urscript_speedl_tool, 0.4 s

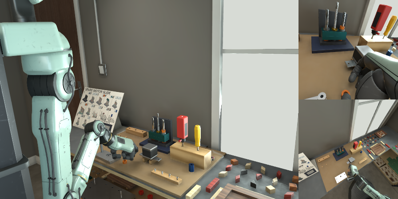R -155 599 1150, -7 93 37, 98 0 18, 17, tips 23 30 129, 23 81 130, 8 52 90, -13 49 80. Base. Camera 641, -1 26 97, 100 6 0

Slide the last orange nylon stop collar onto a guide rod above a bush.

speedl(in_tool([-0.002, -0.001, 0.004, 0.00, 0.00, 0.00]), a=5)
rq_move(217)
set_thumb([0.000, 0.000, 0.000])
set_index([0.000, 0.000, 0.000])
set_middle([0.000, 0.000, 0.000])
set_ring([0.000, 0.000, 0.000])
set_base([0.000, 0.000, 0.000])
